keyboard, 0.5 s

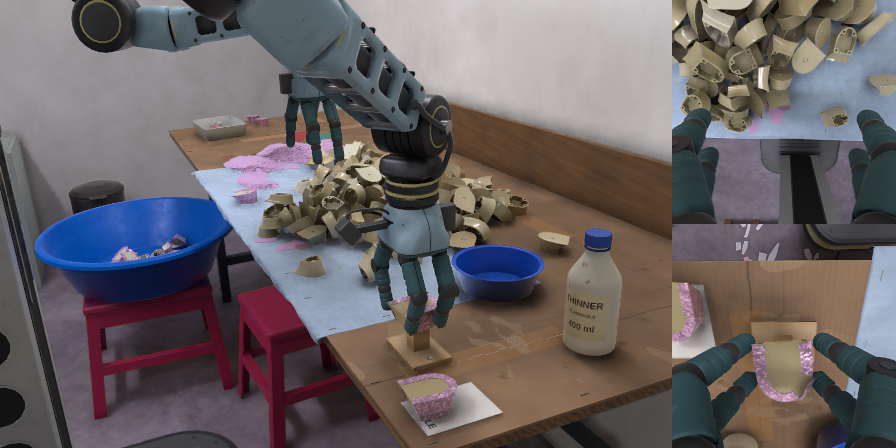R 72 368 693, 0 100 0, -37 -1 93, 45, tips 19 -30 131, 19 31 131, -19 30 131, -19 -31 131. L -51 255 1065, 0 100 0, 38 0 -92, 112, tips 19 66 131, 19 -66 131, -19 -66 131, -19 66 131. Base. Camera 430, -2 35 94, 100 5 0

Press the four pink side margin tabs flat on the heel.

R> d1 r19 q3 z4 thumb 0 -2 0 index 0 2 0 middle 0 2 0 ring 0 -2 0
